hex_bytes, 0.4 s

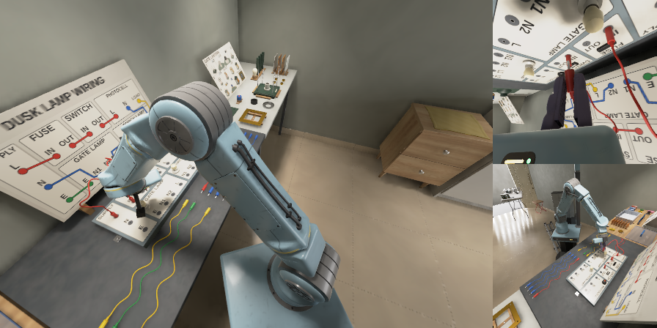R -381 541 348, -30 85 43, -82 0 -57, 11. Base. Camera 677, 0 76 65, 100 0 0

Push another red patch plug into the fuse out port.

6D291CB507EA6647F3FE7800800800
